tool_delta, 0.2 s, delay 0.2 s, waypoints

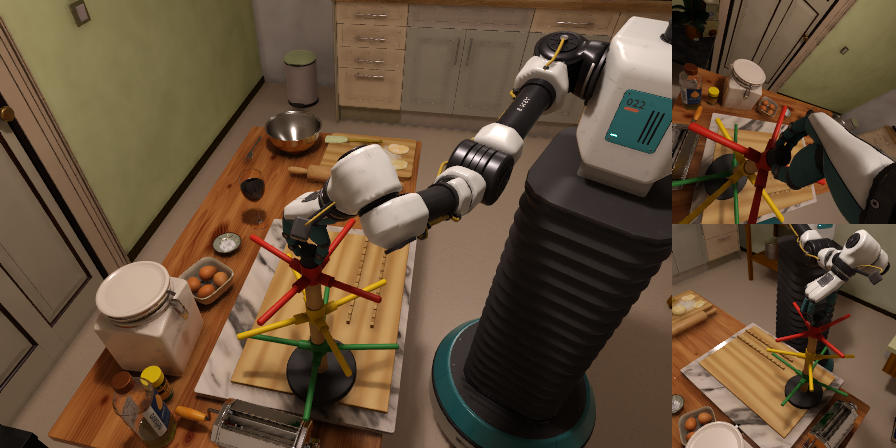R -60 535 503, 1 100 0, -75 0 66, 23, tips 14 27 125, 24 65 126, 6 65 125, -10 43 56, -22 41 51. Base. Camera 1712, -2 69 73, 100 3 0

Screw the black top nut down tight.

R500500499500500474505t500497500i500503500m500503500r500500500l500500500 B500499500
